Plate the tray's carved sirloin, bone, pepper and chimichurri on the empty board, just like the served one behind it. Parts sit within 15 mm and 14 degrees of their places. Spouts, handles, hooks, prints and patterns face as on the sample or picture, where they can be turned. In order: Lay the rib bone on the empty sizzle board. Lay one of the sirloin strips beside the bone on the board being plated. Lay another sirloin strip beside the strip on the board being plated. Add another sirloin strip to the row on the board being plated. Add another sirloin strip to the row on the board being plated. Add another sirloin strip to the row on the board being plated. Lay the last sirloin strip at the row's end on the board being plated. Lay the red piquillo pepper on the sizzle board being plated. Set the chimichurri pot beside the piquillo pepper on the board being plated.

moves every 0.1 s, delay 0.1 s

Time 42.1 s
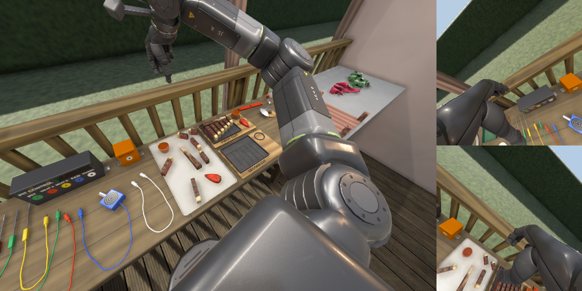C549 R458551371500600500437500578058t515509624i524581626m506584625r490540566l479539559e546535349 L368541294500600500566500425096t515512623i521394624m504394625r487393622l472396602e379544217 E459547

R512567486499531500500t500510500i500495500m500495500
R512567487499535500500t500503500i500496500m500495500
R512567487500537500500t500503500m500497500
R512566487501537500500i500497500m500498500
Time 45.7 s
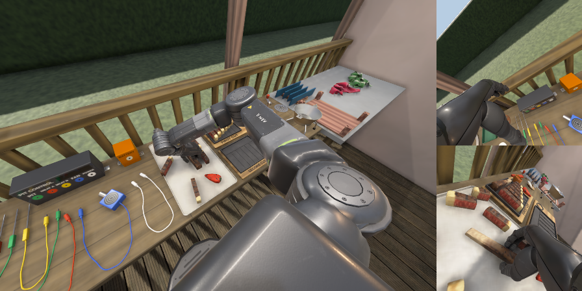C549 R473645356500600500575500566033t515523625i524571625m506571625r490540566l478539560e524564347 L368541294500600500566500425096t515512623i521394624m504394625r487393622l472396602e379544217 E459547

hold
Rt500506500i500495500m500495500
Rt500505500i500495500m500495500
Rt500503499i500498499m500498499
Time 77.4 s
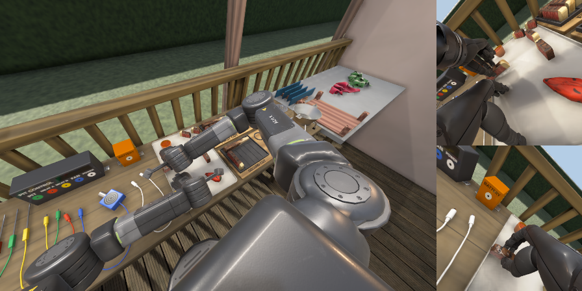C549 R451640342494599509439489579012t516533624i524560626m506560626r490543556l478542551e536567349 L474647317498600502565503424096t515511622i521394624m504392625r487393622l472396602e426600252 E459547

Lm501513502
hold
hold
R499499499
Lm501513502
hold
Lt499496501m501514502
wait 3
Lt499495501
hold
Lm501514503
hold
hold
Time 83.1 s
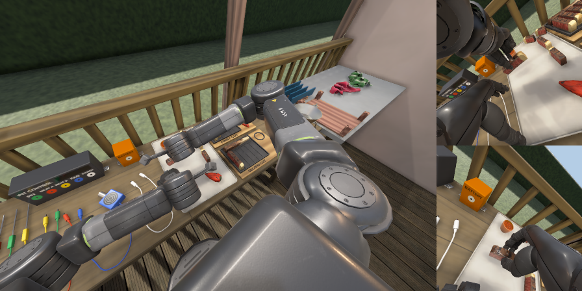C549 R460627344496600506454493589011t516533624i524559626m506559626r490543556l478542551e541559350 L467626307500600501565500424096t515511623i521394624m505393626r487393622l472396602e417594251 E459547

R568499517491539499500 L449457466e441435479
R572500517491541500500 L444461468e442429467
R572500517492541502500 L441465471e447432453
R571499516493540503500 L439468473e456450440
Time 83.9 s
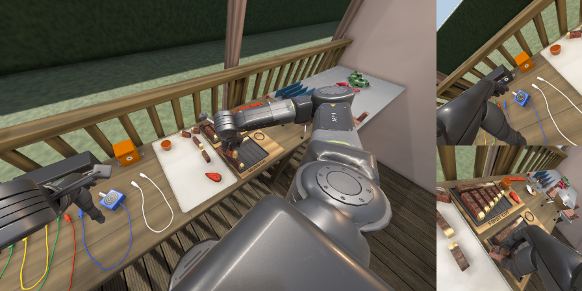C549 R518627358486598490562517577011t516533624i524559626m506559626r490543556l478542551e582556340 L419597285500600500565500424096t515512623i521394624m504394625r487393622l472396602e378554215 E459547

R538504508498522503500 L470488495
R520502504499511501500 L484494498
R507501502500504500500 L494498499
hold
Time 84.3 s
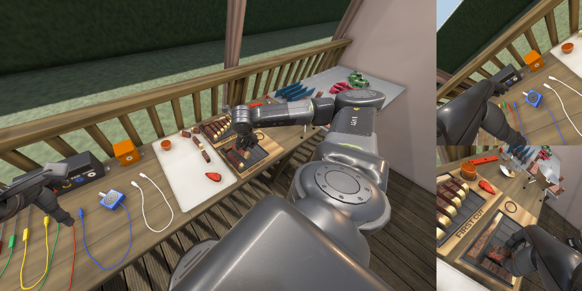C549 R532629361479597492579522557011t516533624i524559626m506559626r490543556l478542551e594554332 L408593283500600500565500424096t515512623i521394624m504394625r487393622l472396602e376552201 E459547

R499499499
hold
hold
hold
hold
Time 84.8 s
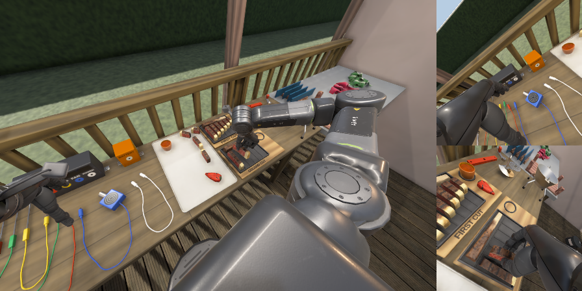C549 R532629361479597492580522556011t516533624i524559626m506559626r490543556l478542551e594554332 L408593283500600500565500424096t515512623i521394624m504394625r487393622l472396602e376552201 E459547

L499499499
hold
hold
hold
L499500499
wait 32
R500503499502503503500
R501508498505505505500
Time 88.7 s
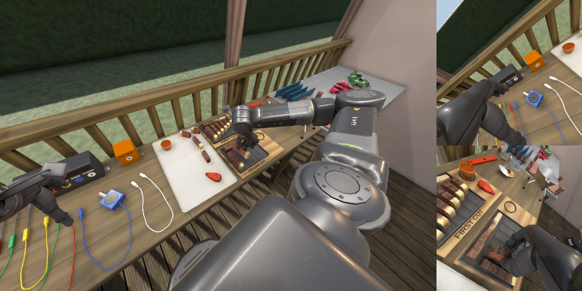C549 R532629361478597492580522556011t516533624i524559626m506559626r490543556l478542551e594554332 L408593283500600500565500424096t515512623i521394624m504394625r487393622l472396602e376552201 E459547

R501514498506505505500
R501517498505504504500
R500516499503503502500
R500514499
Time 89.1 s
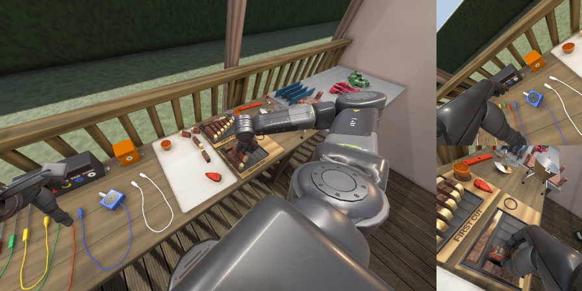C549 R532635361472596501582524552011t516533624i524559626m506559626r490543556l478542551e595555331 L408593283500600500565500424096t515512623i521394624m504394625r487393622l472396602e376552201 E459547

R499510499
R499506499
hold
R500500499
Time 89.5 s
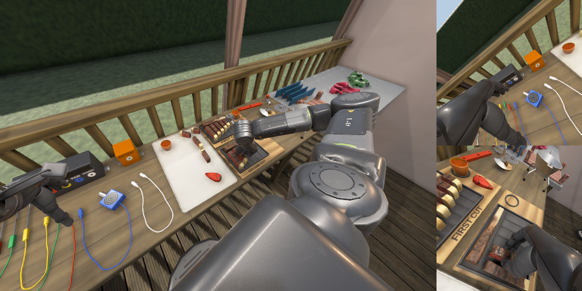C549 R532640361472596502582523552011t516533624i524559626m506559626r490543556l478542551e594556332 L408593283500600500565500424096t515512623i521394624m504394625r487393622l472396602e376552201 E459547

hold
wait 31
R501499500m500493497
R502499501t500508497i499496498m500497498r499499502l500499501
R502499501t500500499i500503499m500503499r500498506l501498503
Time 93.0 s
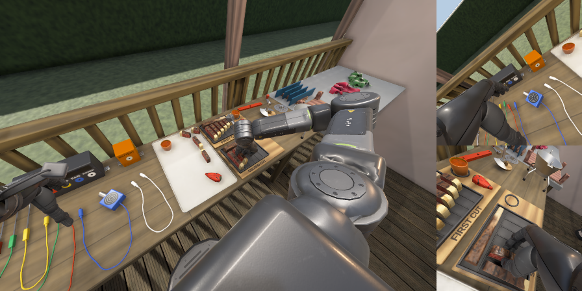C549 R532640361472596502582523552011t516533624i524558626m506560626r490543556l478542551e594556332 L408593283500600500565500424096t515512623i521394624m504394625r487393622l472396602e376552201 E459547

R501498501t499495500i500507499m500506499r500496507l501497508
R501497500i500507500m500506500r500498508
R500495500t499495500i500506500m500505500
R500490500t500498500i500503500m500502500
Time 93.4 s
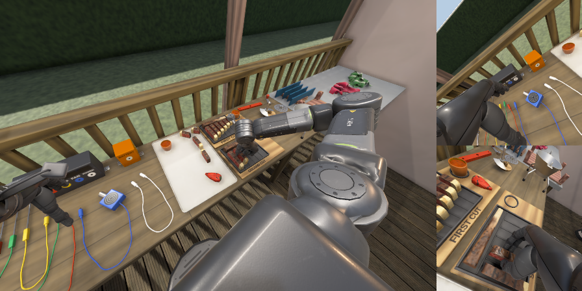C549 R533639362472596502582523552022t515528624i524565625m506566625r490540564l479539558e595556331 L408593283500600500565500424096t515512623i521394624m504394625r487393622l472396602e376552201 E459547

R499485500i500501500
R497477500i500499500
R492473502500500499500
R475480509500499496500
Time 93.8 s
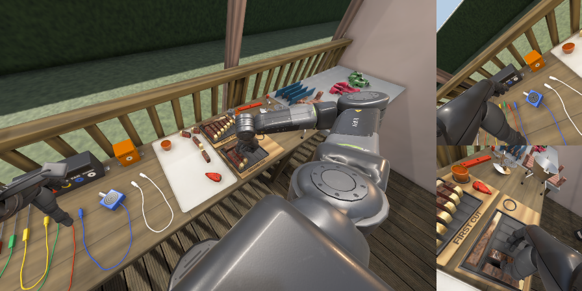C549 R532632362472596502582523552025t515527624i524567625m506567625r490540566l479539559e596554330 L408593283500600500565500424096t515512623i521394624m504394625r487393622l472396602e376552201 E459547

R457492515500497494500e456508532
R442499521500496492500e437510539
R436501524500496490500e427510536
R434505523500497490500e422511529
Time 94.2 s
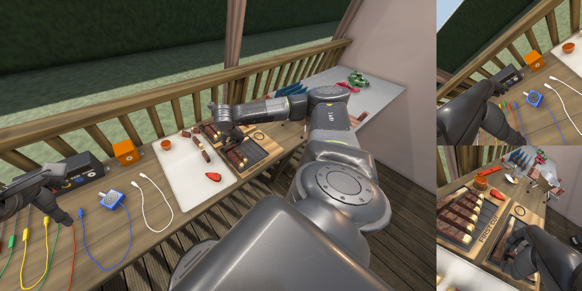C549 R514629369481598501582516555025t515527624i524566625m506567625r490540566l479539559e580557341 L408593283500600500565500424096t515512623i521394624m504394625r487393622l472396602e376552201 E459547

R434507523500497491500e420510520
R437509522500497491500
R440508521501497491500
R456507515501497494500
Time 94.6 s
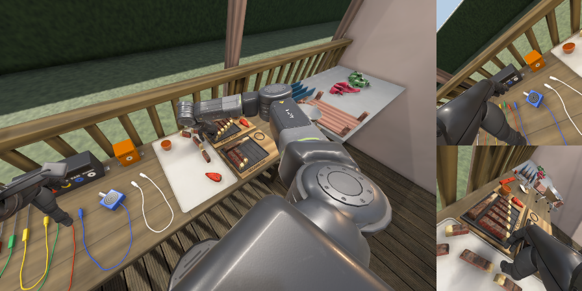C549 R487632379495600499581505558025t515527624i524566625m506567625r490540566l479539559e547561350 L408593283500600500565500424096t515512623i521394624m504394625r487393622l472396602e376552201 E459547

R475503508501498497500
R491501504
R499500501501500500500
hold
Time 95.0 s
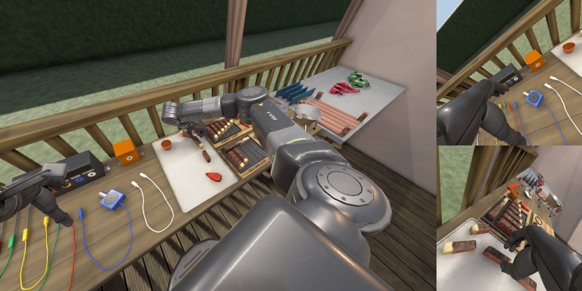C549 R478634383500600500580500560025t515527624i524566625m506567625r490540566l479539559e531563349 L408593283500600500565500424096t515512623i521394624m504394625r487393622l472396602e377552201 E459547

hold
hold
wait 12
R502503499t500496500i500504500m500503500
R502509499
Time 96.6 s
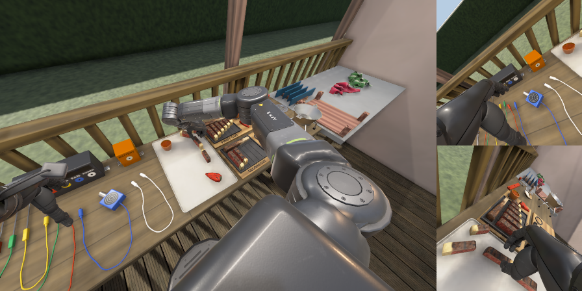C549 R478634383500600500580500560025t515527624i524566625m506567625r490540566l479539559e531563349 L408593283500600500565500424096t515512623i521394624m504394625r487393622l472396602e376552201 E459547

R502514499t500497500
R501515499500499500500
R501512499
R500508499
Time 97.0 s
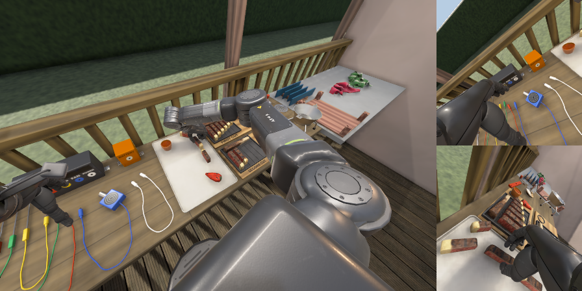C549 R478640383500600500580500561031t515523624i524570625m506570625r490540566l479539559e530566348 L408593283500600500565500424096t515512623i521394624m504394625r487393622l472396602e376552201 E459547

R500503500
hold
hold
hold
hold
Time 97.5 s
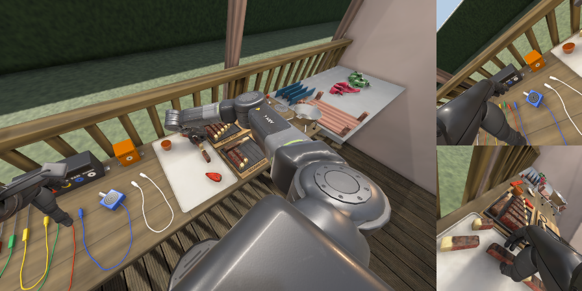C549 R478642383500600500579500561031t515523624i524570625m506570625r490540566l479539559e530567348 L408593283500600500565500424096t515512623i521394624m504394625r487393622l472396602e376552201 E459547

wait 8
Rt500503500i500497500m500497500
Rt500509500i500492500m500492500
Rt500502500i500499500m499500500
Rt501506499i500498499m500498499r500500499l500501499
Rt500501500i500498500m500498500r500500501l500500501
Rt500503500l500500501
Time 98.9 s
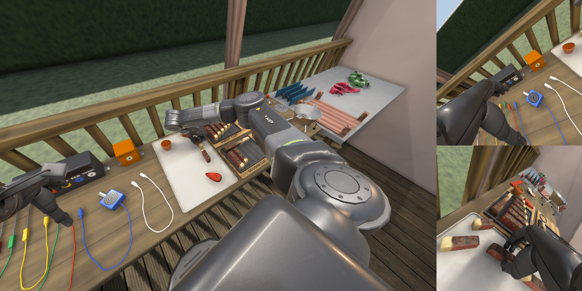C549 R478642383500600500579500561023t515528624i524566625m506567625r490540565l479539559e530567348 L408593283500600500565500424096t515512623i521394624m504394625r487393622l472396602e376552201 E459547

Rt500502501m500497501r500500501
Rt500503500i500496500m500496500
Rt500504500i500496500m500496500
Rt500504499i500498499m500498499l500500499
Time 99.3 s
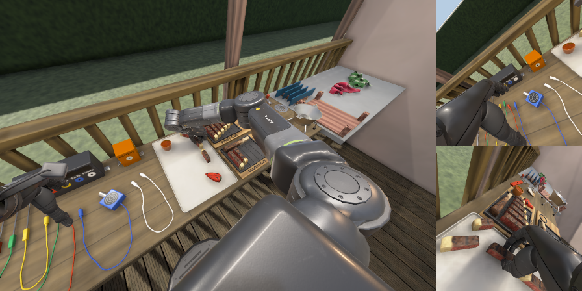C549 R478642383500600500579500561017t515531625i524563625m506563625r490540566l478539560e530567348 L408593283500600500565500424096t515512623i521394624m504394625r487393622l472396602e376552201 E459547

Rt501509498i499496499m500496499r500500497l501500498
Rt501511497i499495499m500495498l501500497
R501498499r500500497
R501493499r500500497l501501497
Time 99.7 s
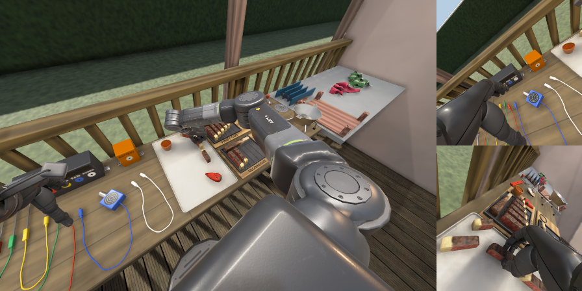C549 R478642383500600500579500561015t515532624i524562625m507561625r490540564l479539558e530567348 L408593283500600500565500424096t515512623i521394624m504394625r487393622l472396602e376552201 E459547

R500484499r500500497
R500470499r500500497l501501498
R503460499r500500497l500500498
R513465496499501501500l500500498
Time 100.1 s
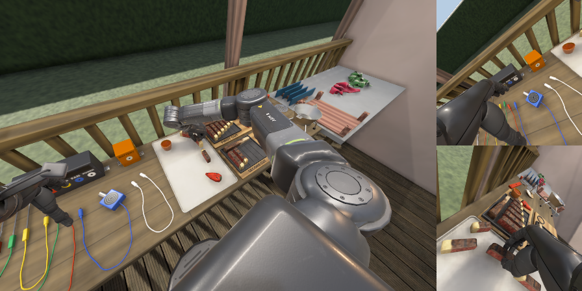C549 R478636383500600500579500561014t515532624i524561626m507561625r490540561l479540555e531564349 L408593283500600500565500424096t515512623i521394624m504394625r487393622l472396602e376552201 E459547

R526476492498501502500r500501497l500500498
R543489486497501503500l500501498
R556496483497501504500
R563499481496501505500r500501499l500501499
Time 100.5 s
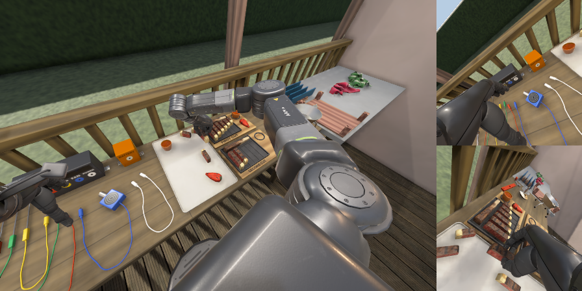C549 R489625379497600498580504560014t515532624i524561626m507561625r490541558l479540553e545558350 L408593283500600500565500424096t515512623i521394624m504394625r487393622l472396602e377552201 E459547

R564499480496501505500r500501499l500501499
R564500480496501505500
R563501480496501504500r499501499l500501499
R560503481496501504500r499501499
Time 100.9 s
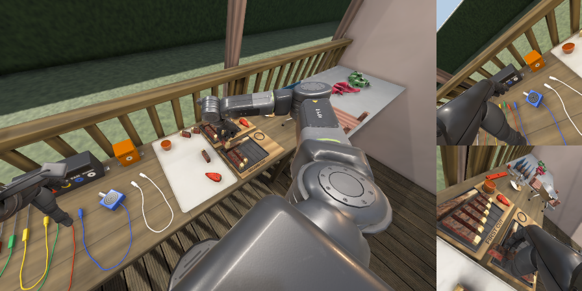C549 R515625371489599493580513558014t515532624i524561626m507561625r490542557l478541551e574556344 L408593283500600500565500424096t515512623i521394624m504394625r487393622l472396602e376552201 E459547

R554504483497501504500
R538503488498501503500r500501499
R520501493498501501500
R507500497r500501500
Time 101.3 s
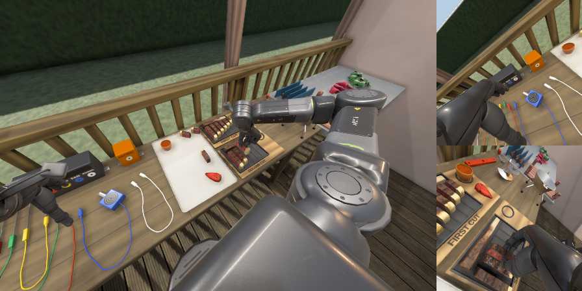C549 R536627365483598489580520557014t515532624i524561626m507561625r490542556l478542551e595553331 L408593283500600500565500424096t515512623i521394624m504394625r487393622l472396602e376552201 E459547

hold
hold
hold
hold
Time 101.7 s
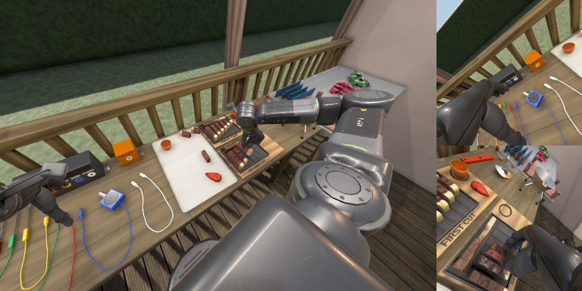C549 R539628364483598488580520556014t515532624i524561626m507561625r490543556l478542551e597553330 L408593283500600500565500424096t515512623i521394624m504394625r487393622l472396602e376552201 E459547

hold
hold
hold
hold
hold
R499498499
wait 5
R499500499
R499503500
R499508500501499501500
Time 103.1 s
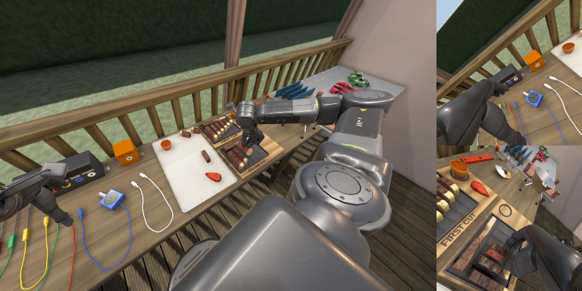C549 R538628364484598488580520556014t515532624i524561626m507561625r490543556l478542551e596553330 L408593283500600500565500424096t515512623i521394624m504394625r487393622l472396602e376552201 E459547

R499513500
R500516500
R500517499
R499515499
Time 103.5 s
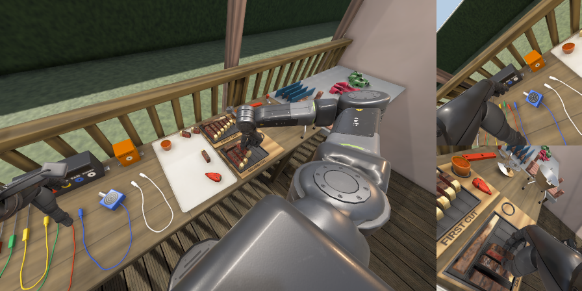C549 R538633365483598488580521557014t515532624i524561626m507561625r490543556l478542551e596554331 L408593283500600500565500424096t515512623i521394624m504394625r487393622l472396602e376552201 E459547

R499510500
R499505499
R500501499
hold
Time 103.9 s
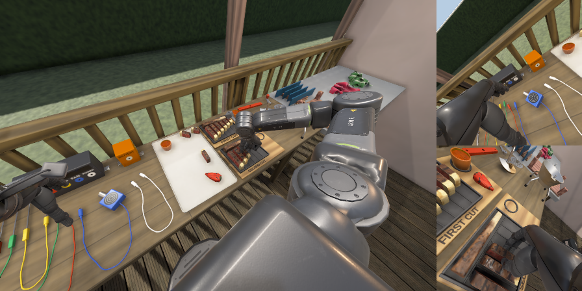C549 R538638365483598488580521557014t515532624i524561626m507561625r490543556l478542551e594555332 L408593283500600500565500424096t515512623i521394624m504394625r487393622l472396602e376552201 E459547

hold
hold
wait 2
R499499499
hold
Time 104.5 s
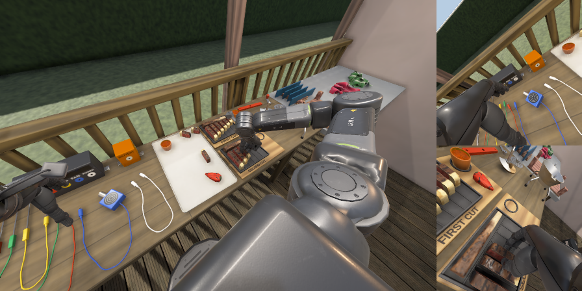C549 R538638365483598489580521557014t515533624i524561626m507561625r490543556l478542551e594555332 L408593283500600500565500424096t515512623i521394624m504394625r487393622l472396602e376552201 E459547

hold
R501499500t500506499i499497499m499497499r500499502l500499501
R502499501t500500499i500501499m500501499r500496504l501499503
R502498501t500496500i500504500m500504500r500498508l501497506
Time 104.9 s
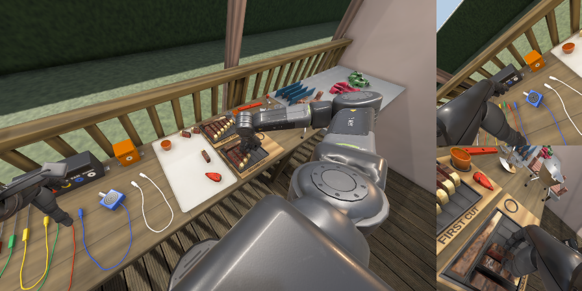C549 R538638365483598489580521557014t515532624i524561626m507561625r490543556l478542551e594555332 L408593283500600500565500424096t515512623i521394624m504394625r487393622l472396602e376552201 E459547

R502496501t500495500i500505500m500505500r500499505l501498505
R501491500r500500503l500499503
R499485499r500500502l500500502
R495479499r500500502
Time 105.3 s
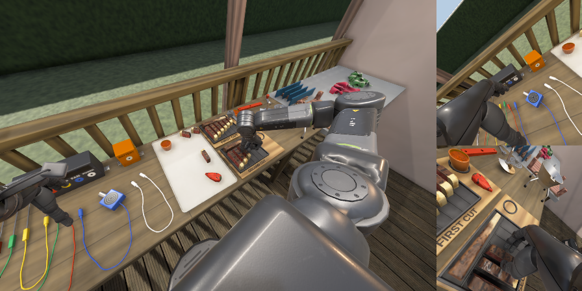C549 R539637365483598489580521557023t515528624i524566626m506566625r490540563l479539557e595555331 L408593283500600500565500424096t515512623i521394624m504394625r487393622l472396602e376552201 E459547

R488477499501501499500r500500502l500500502
R469484497502501496500r500500502
R448493495503502494500l500500502e450507535
R434502494504502493500l501500501
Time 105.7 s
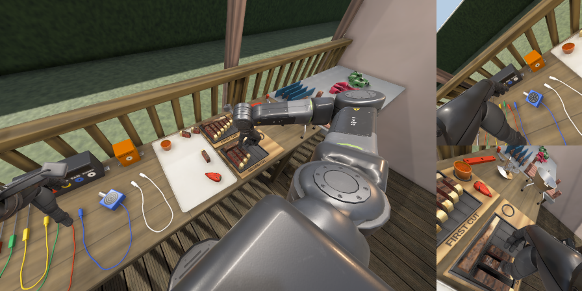C549 R533629365485598490581518556025t515527624i524567626m506567626r490540565l478539558e592555334 L408592283500600500565500424096t515512623i521394624m504394625r487393622l472396602e375552201 E459547

R430507494505503493500
R430511492504503493500
R434511492504503494500e420512517
R448508493503502495500e434502509
